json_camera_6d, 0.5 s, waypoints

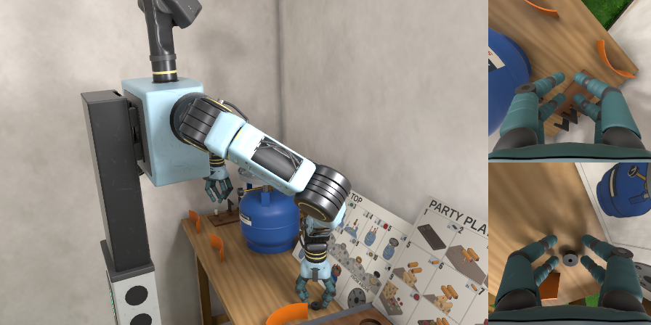R 204 389 1180, 5 95 31, 98 1 -19, 34, tips 19 -25 131, 19 25 131, -19 25 131, -19 -25 131. L -96 136 1605, 5 95 31, -86 -11 50, 12, tips 18 14 131, 19 -14 131, -19 -14 131, -19 14 131. Base. Camera 1466, -5 -95 -31
{"right": {"position": [0.204, 0.389, 1.180], "rotation": [0.180, -0.319, 0.930, 0.982, 0.009, -0.187], "gripper": 0.034, "thumb": [0.019, -0.025, 0.131], "index": [0.019, 0.025, 0.131], "middle": [-0.019, 0.025, 0.131], "ring": [-0.019, -0.025, 0.131]}, "left": {"position": [-0.096, 0.136, 1.605], "rotation": [-0.507, 0.288, -0.812, -0.860, -0.114, 0.497], "gripper": 0.012, "thumb": [0.018, 0.014, 0.131], "index": [0.019, -0.014, 0.131], "middle": [-0.019, -0.014, 0.131], "ring": [-0.019, 0.014, 0.131]}, "base": [0.000, 0.000, 0.000]}

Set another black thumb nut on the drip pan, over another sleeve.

{"right": {"position": [0.204, 0.392, 1.181], "rotation": [0.180, -0.320, 0.930, 0.982, 0.008, -0.188], "gripper": 0.034, "thumb": [0.019, -0.025, 0.131], "index": [0.019, 0.025, 0.131], "middle": [-0.019, 0.007, 0.126], "ring": [-0.019, -0.007, 0.126]}, "left": {"position": [-0.096, 0.136, 1.605], "rotation": [-0.507, 0.289, -0.812, -0.860, -0.115, 0.496], "gripper": 0.012, "thumb": [0.018, 0.014, 0.131], "index": [0.019, -0.014, 0.131], "middle": [-0.019, -0.014, 0.131], "ring": [-0.019, 0.014, 0.131]}, "base": [0.000, 0.000, 0.000]}
